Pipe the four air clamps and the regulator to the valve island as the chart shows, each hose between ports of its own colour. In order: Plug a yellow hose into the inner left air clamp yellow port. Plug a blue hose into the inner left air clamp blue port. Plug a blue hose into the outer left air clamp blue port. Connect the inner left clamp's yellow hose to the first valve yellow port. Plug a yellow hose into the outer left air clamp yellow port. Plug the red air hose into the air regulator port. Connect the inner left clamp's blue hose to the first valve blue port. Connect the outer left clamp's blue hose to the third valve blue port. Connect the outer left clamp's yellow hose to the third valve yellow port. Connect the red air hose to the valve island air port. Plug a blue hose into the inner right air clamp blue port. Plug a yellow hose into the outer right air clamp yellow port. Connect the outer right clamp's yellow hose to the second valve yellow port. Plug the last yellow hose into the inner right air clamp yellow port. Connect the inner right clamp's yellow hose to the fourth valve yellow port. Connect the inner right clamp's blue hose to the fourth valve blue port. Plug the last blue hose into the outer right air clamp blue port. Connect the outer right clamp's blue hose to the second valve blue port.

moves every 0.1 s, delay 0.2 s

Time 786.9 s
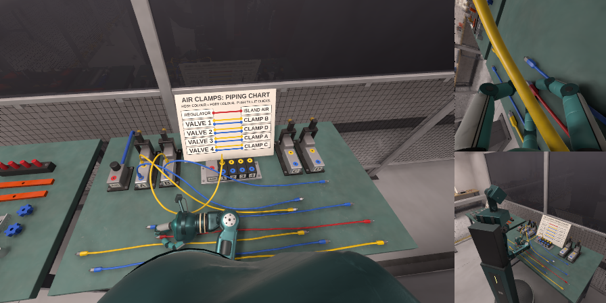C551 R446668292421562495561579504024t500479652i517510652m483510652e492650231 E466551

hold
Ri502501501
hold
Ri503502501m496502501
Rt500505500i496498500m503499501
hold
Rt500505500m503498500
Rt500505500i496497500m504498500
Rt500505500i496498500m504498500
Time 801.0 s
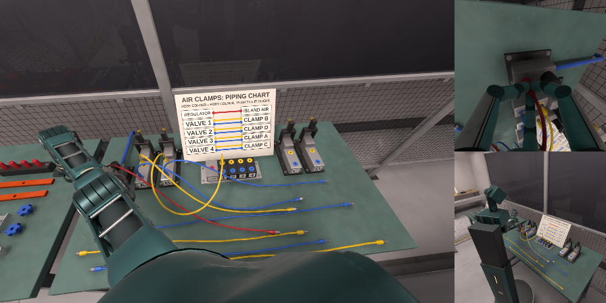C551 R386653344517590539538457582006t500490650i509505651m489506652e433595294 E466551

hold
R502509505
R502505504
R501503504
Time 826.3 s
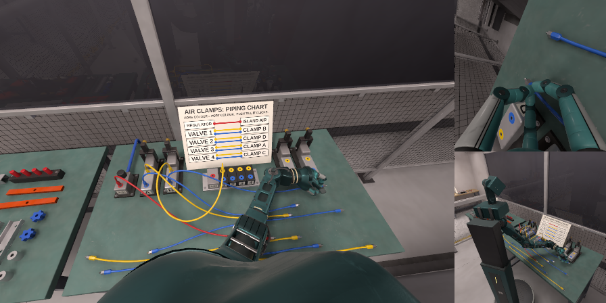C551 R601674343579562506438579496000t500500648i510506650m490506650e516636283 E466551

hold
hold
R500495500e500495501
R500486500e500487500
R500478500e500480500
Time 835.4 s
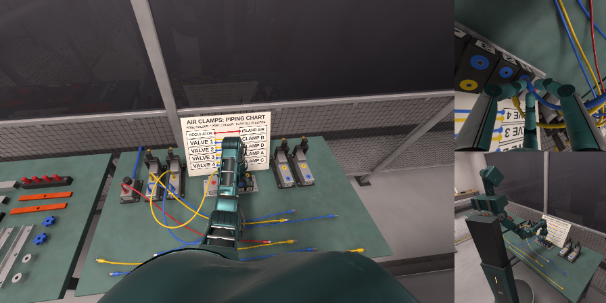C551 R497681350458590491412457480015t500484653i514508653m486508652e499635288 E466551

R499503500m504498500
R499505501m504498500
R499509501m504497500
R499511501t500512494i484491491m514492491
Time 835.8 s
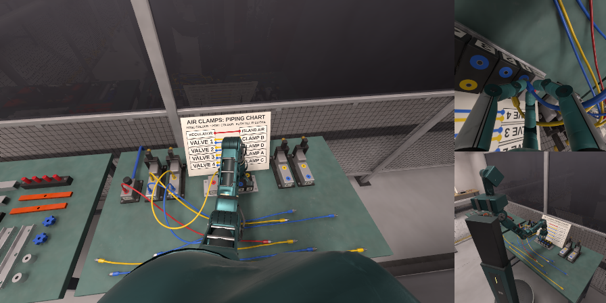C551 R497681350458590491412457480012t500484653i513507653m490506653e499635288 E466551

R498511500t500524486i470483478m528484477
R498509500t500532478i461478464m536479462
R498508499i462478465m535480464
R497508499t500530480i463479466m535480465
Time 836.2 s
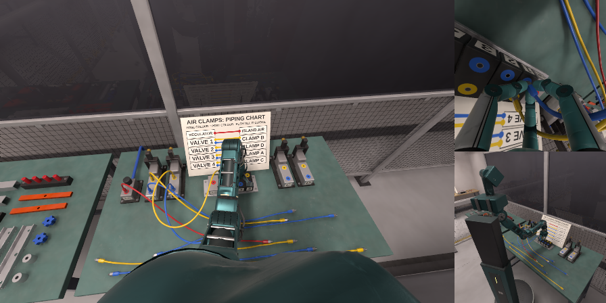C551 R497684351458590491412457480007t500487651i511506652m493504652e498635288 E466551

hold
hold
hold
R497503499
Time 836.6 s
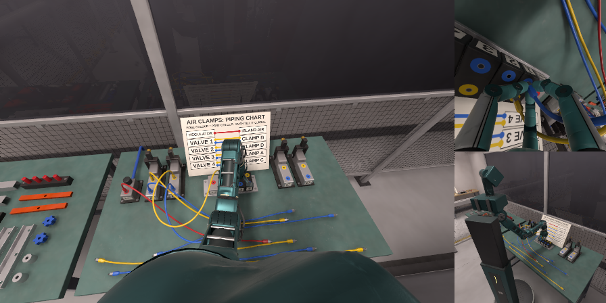C551 R497684351458591491412457479006t500487650i511506651m493504651e498636288 E466551

R497500500
hold
R498501501
R498504501
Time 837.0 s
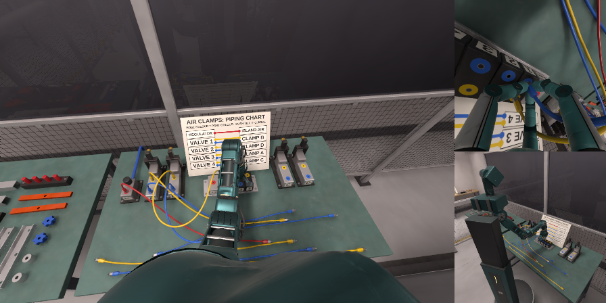C551 R497684351458590491412457480006t500487650i511506651m493504651e498635288 E466551

R498507500
R498508500
hold
hold
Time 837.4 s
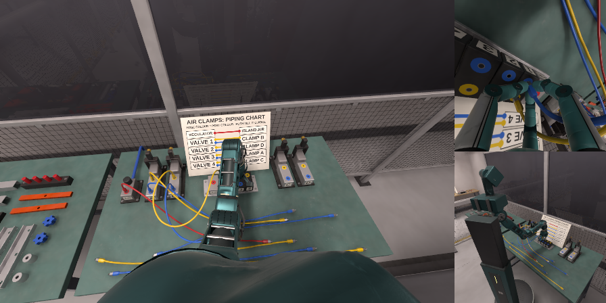C551 R497684352458590491412457479006t500487650i511506651m493504651e499635289 E466551

hold
R497503500
R497500500
R496500501
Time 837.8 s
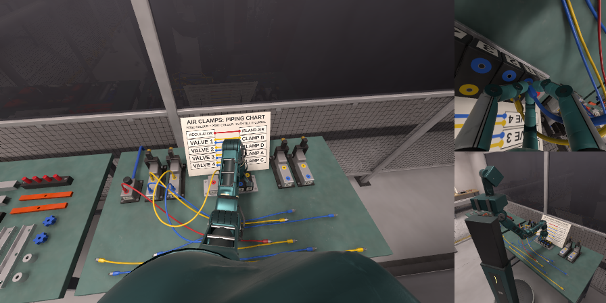C551 R497684351458590491412457480006t500487650i511506651m493504651e499635289 E466551

R495501501
R496504501
R496507501
R496508501
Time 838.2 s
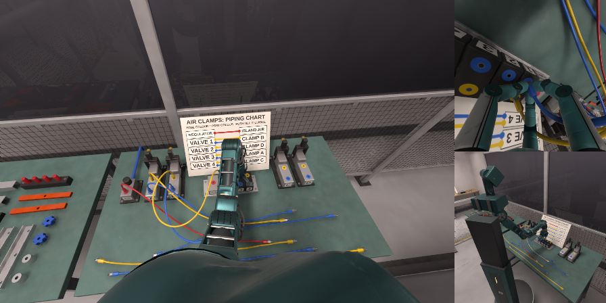C551 R497684351459591490412457480006t500487650i511506651m493504651e498635288 E466551

hold
hold
R496505501
R497503500
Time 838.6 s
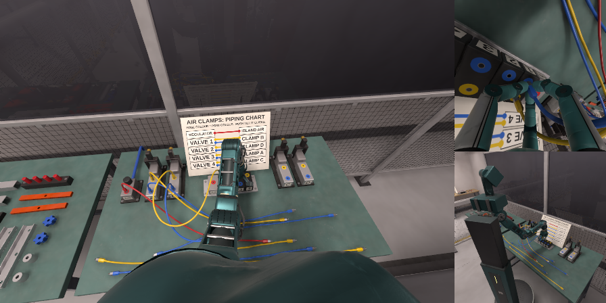C551 R497684352459591491412458480006t500487650i511506651m493504651e498635289 E466551

R497500500
R497498500
hold
hold
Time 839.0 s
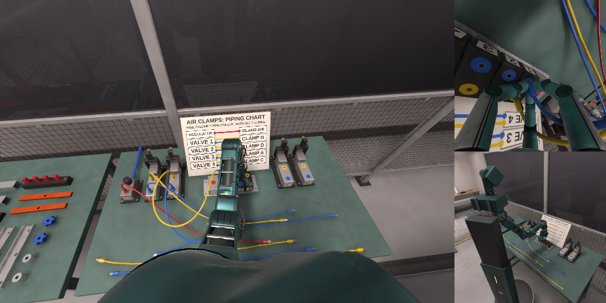C551 R497684351459591490412457480006t500487651i511506651m493504651e498635288 E466551

hold
hold
hold
Rt500527483i466481471m531482470
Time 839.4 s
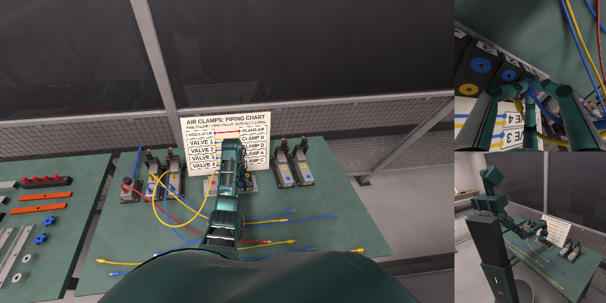C551 R497684351459591490412457480006t500487651i511506651m493504651e498635288 E466551

Rt500514492i480489486m517490486
Rt500499500i499499498m497501498
Rt500493502i506504501m490506501
R498499501t500493502i507504501m489506501
Rt500493502i507504502m489507502
Rt500497501i504502501m490506502
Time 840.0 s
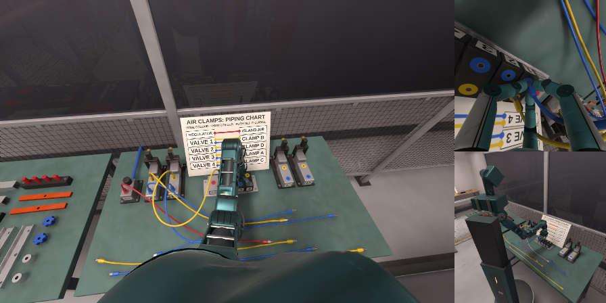C551 R497684351458590490412457480017t500481652i515509652m488507651e499635288 E466551

Ri501500501
R499499501i499499500m493504502
R499498501
R500496500m496502502
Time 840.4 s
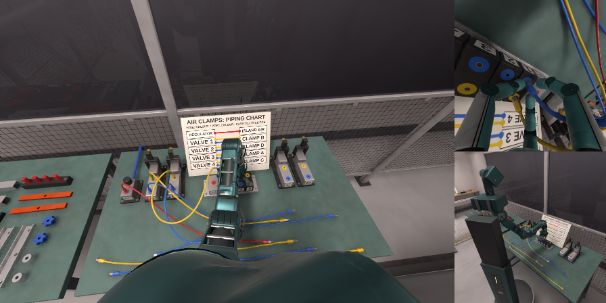C551 R497684351458590490412457480025t500481652i518511653m482511652e499635288 E466551

R500494499
R500494499t500501500m498501501
R500495500m499500500
R500496500m501500500
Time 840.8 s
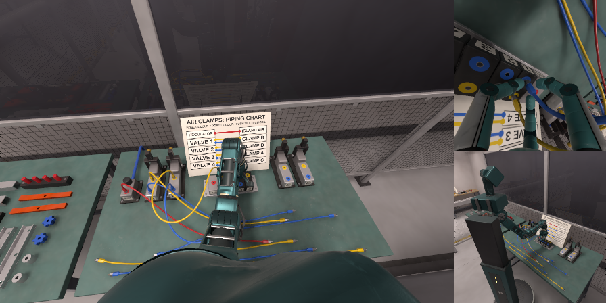C551 R497682350458590490412457480027t500479653i517510653m479512653e499635288 E466551

hold
Rm501499500
hold
Rm501499500
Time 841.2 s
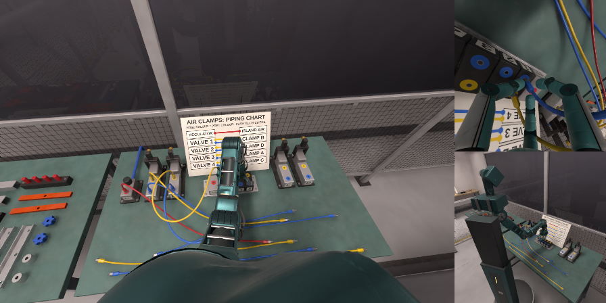C551 R497681350458590490412457480025t500480653i517510653m481511653e499635288 E466551

hold
Rm501500500
Rm501500500
Rm500500499
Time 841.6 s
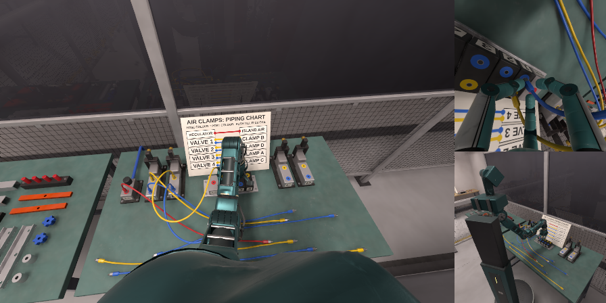C551 R497681350458590490412457480024t500480653i517510653m482510653e499635288 E466551

Rm500500499
hold
hold
hold
R500501499t500505500i496498500m502499501
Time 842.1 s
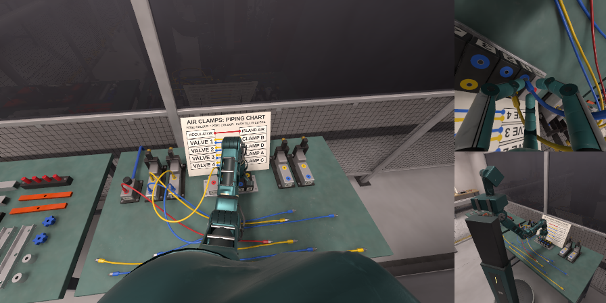C551 R497681350458590490412457480023t500480653i517510653m483510652e499635288 E466551

Rt500506500i495497500m503498501
Rt500506500
Rt500501500i495497500m505497500
Rt500500499i497498499m505497499
Ri499499499m505497499
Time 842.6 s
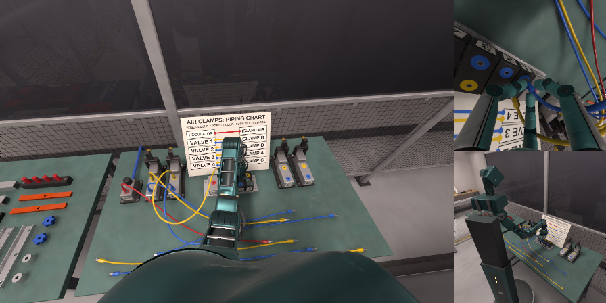C551 R497681350458590490412457480014t500484653i513508653m487508653e499635288 E466551

R500502500m505497500
R500504501
R499508501t500507497i491495495m507496495
R498511500t500519490i475486484m522487483
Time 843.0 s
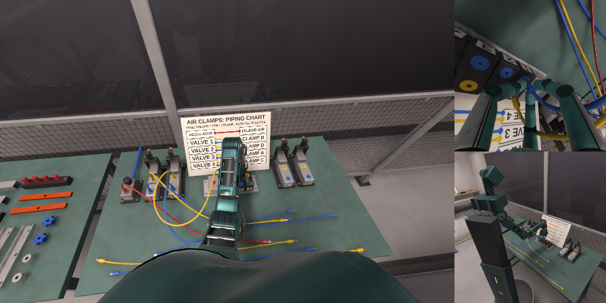C551 R498682350458590490412457480012t500484652i513508653m491505653e499635288 E466551

R498511499t500529481i464479469m533481468
R498511499t500530479i462478465m535480465
Rt500529480m534480466
Rt500528481i463479466m534480467
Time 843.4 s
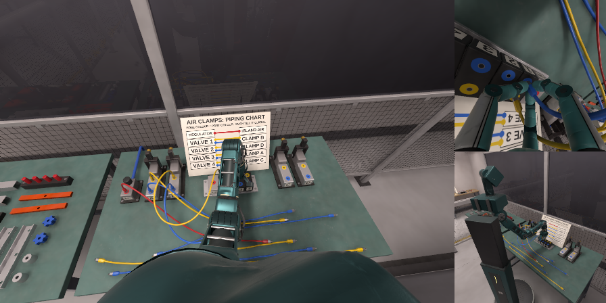C551 R497684351458590491412457479006t500488650i511506651m493504651e498636289 E466551

R496509499
hold
hold
R496505499
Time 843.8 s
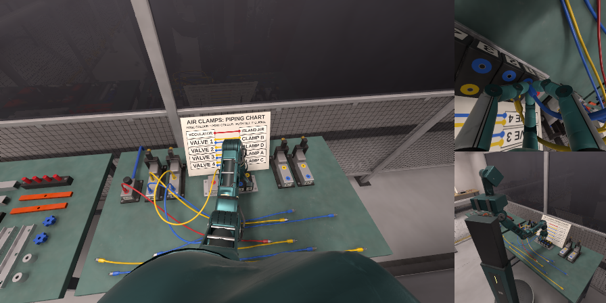C551 R498684351458591491412458480005t500489650i511506651m493504651e499636289 E466551

R496502499
R495502500
R495503501
R496506501
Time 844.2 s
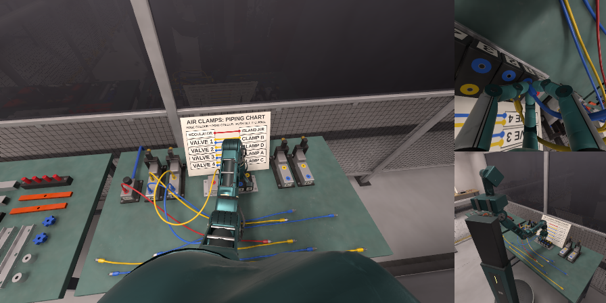C551 R497684351459591491412458480005t500488650i511506651m493504651e498635288 E466551

R496509500
R495510500
hold
hold
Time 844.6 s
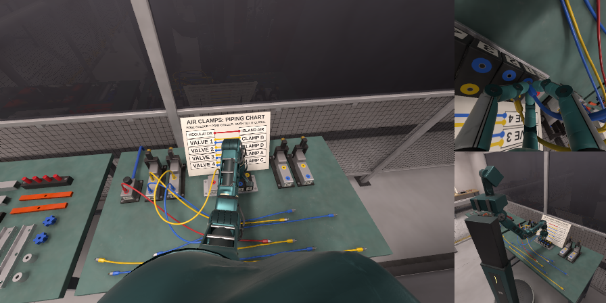C551 R497684352459591491412458480005t500489650i511506651m493504651e498635289 E466551

hold
R495505500
R495501500
R494501501
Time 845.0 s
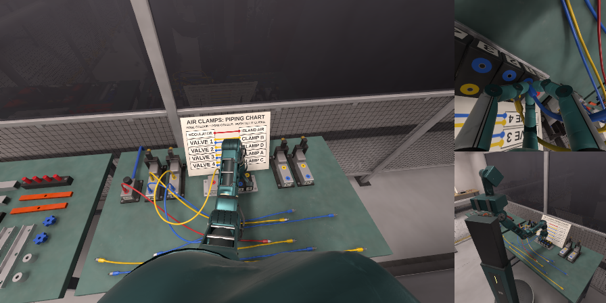C551 R497684352459591491412458480005t500488650i511506651m493504651e498635289 E466551

R493503501
R494506500
R494508500
R494509500
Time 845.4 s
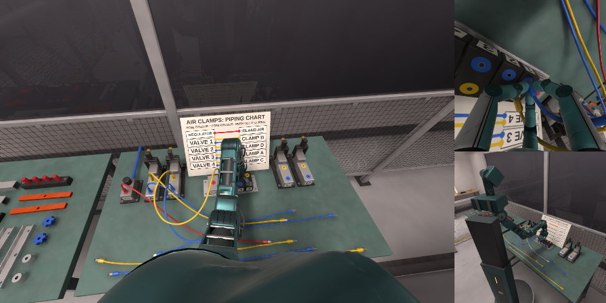C551 R497684351459591491412458480005t500488650i511506651m493504651e498635289 E466551

R494510501
hold
R494509500
hold
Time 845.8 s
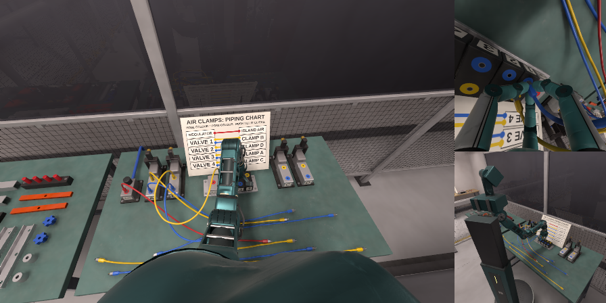C551 R497684352459591491412458480005t500489649i511506651m493504651e498635290 E466551

hold
hold
hold
hold
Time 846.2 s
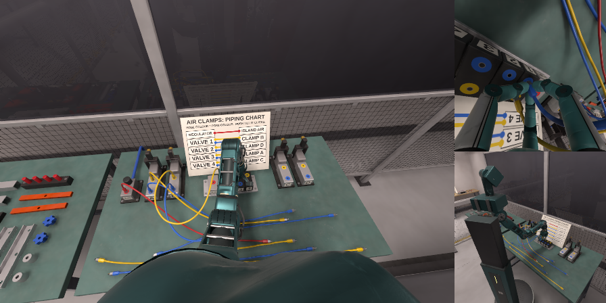C551 R497684352459591491412458480005t500489649i511506651m493504651e498635289 E466551

R494506500
R495504500
R496501500
R496499500
R497499500
hold
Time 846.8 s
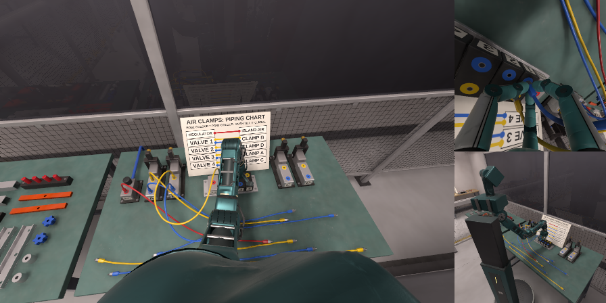C551 R497684351459591490412458480005t500488650i511506651m493504651e498635288 E466551

R496499500
hold
hold
hold
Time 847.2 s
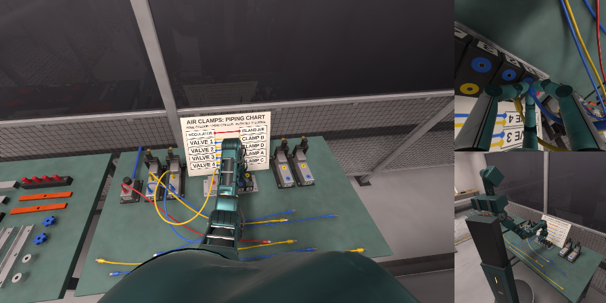C551 R497684351459591490412458480005t500488650i511506651m493504651e498635288 E466551

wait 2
Rt500525484i466481471m531482471
Rt500513493i480489486m517490486
Rt500498501i499499499m498501499
Rt500492503i506504502m490506502
Rt500492503i507504501m489506502
Rt500492502i507504501m489506502
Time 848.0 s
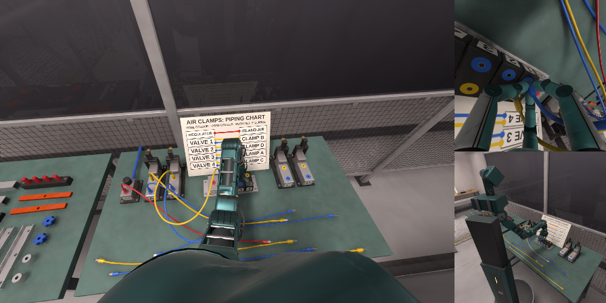C551 R497684351459591490412458480009t500486650i512507652m491505651e498635288 E466551

R499500501t500496501i503502500m492505501
Rt500499500
R500499501i499499500m495503501
R500498500m496502501
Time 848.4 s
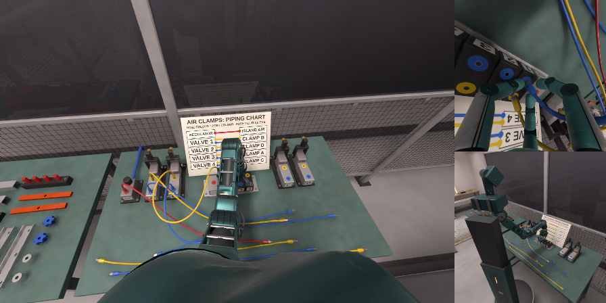C551 R497684351458590490412457480026t500479652i518511653m482511652e499635288 E466551

R500496500t500501500
R500495499m498501501
R500494499
R501496499m499500500
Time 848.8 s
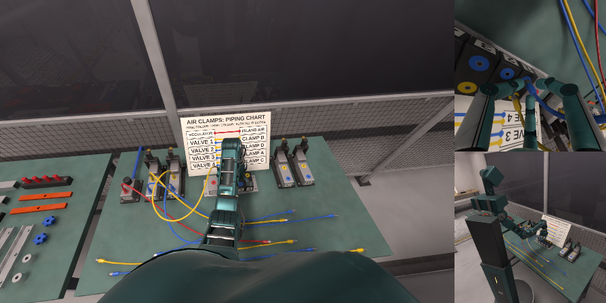C551 R497683351458590490412457480026t500479653i517510653m480511653e499635288 E466551

R501498499m501500500
hold
Rm501499500
hold
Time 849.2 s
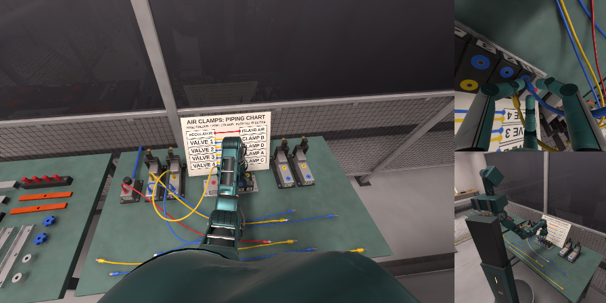C551 R497681350458590490412457480025t500480653i517510653m480511653e499635288 E466551

Rm501499500
hold
hold
Rm501499500
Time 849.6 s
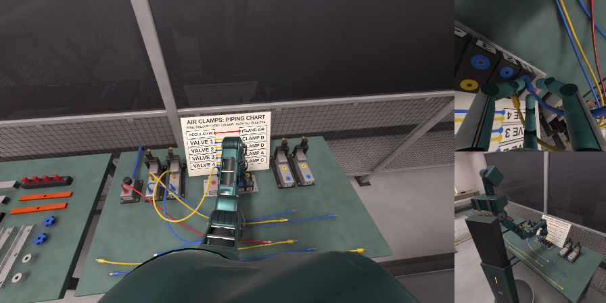C551 R497681350458590490412457480024t500480653i517510653m482510653e499635288 E466551

Rm501499499
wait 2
Rt500505500i496497500m504498500
hold
Rt500505500i495497500
R499500499t500505500i495497500m504498500
Rt500500499i495497500m504498501
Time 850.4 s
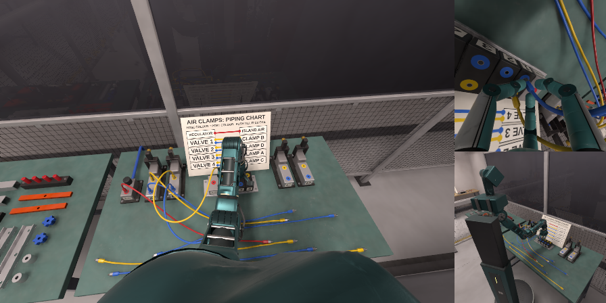C551 R497681350458590490412457480016t500484653i514508653m486508652e499635288 E466551

Rt500500499i500500499m504498500
Rm504497500
Rm505497500
Rt500511495i484491492m514492492
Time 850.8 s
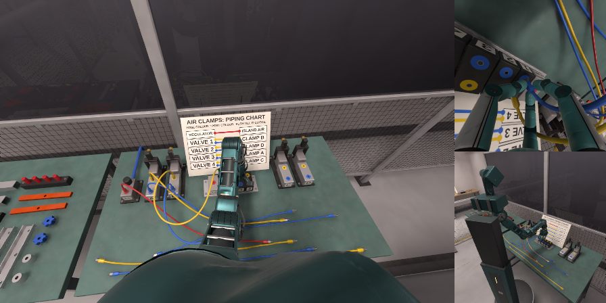C551 R497681350458590490412457480012t500484652i512507653m489506653e499635288 E466551

Rt500521488i472484481m525486480
R500500500t500524486i469482477m528484475
Rm527484477
Rt500523486i469482476m528484475
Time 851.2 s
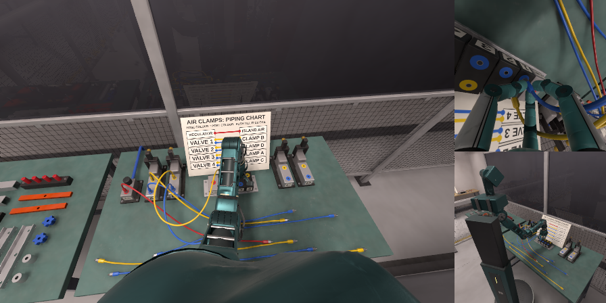C551 R497681350458590490412457480007t500486651i511506652m492504652e499635288 E466551

hold
R499500500
R499502501t500526483i466481471m531482471
R499505501t500529481i464479467m534480467
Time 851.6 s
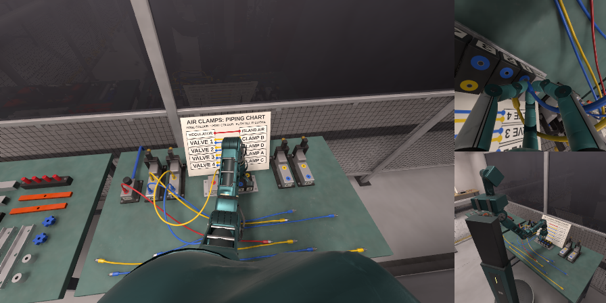C551 R497681350458590490412457480006t500486651i510506652m492504652e499635288 E466551

R498510500t500530480i462478465m535480465
R498514500
R497516500
R497515500
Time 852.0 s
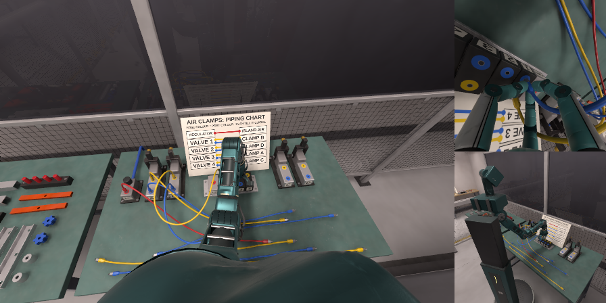C551 R497682352458590491412457479005t500487650i510506652m493504652e499635289 E466551

R497512499
hold
hold
hold
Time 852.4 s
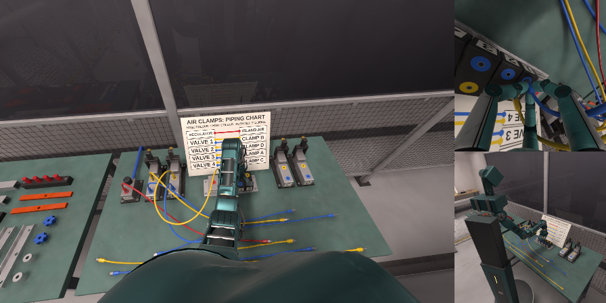C551 R497683352458591491412458479005t500488650i510506652m492504652e499635289 E466551

hold
R498510499
R498508499
R498505499
R498502499
R498500500
